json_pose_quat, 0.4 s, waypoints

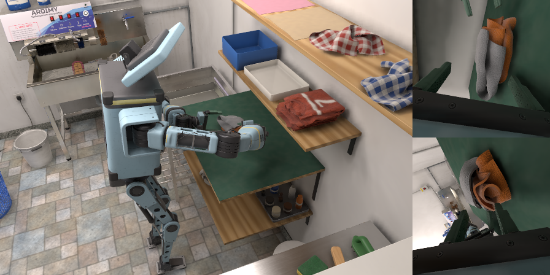R 512 -39 966, -9 87 -48, -11 -49 -86, 50. L 425 76 961, 97 0 -23, -23 -2 -97, 108. Base. Camera -31 -1358 2092, 20 75 -64, 95 -30 -5
{"right": {"position": [0.512, -0.039, 0.966], "rotation": [0.504, -0.861, 0.023, 0.066], "gripper": 0.050}, "left": {"position": [0.425, 0.076, 0.961], "rotation": [0.435, -0.560, 0.551, -0.441], "gripper": 0.108}, "base": [0.000, 0.000, 0.000]}

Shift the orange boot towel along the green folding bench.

{"right": {"position": [0.502, -0.047, 0.956], "rotation": [0.409, -0.871, 0.244, 0.121], "gripper": 0.047}}
